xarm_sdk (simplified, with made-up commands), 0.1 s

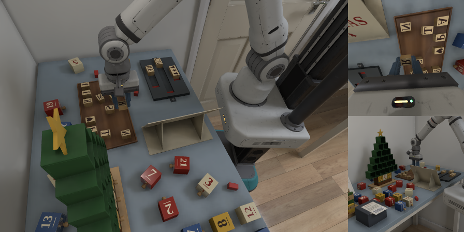R 564 129 84, 0 0 -100, 96 27 0, 29. Base. Camera 463 564 601, -11 -60 -79, -99 4 11
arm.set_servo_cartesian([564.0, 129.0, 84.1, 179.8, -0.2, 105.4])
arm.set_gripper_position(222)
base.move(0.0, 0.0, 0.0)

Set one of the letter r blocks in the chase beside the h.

arm.set_servo_cartesian([535.8, 68.0, 86.7, 180.1, 0.1, 105.6])
arm.set_gripper_position(0)
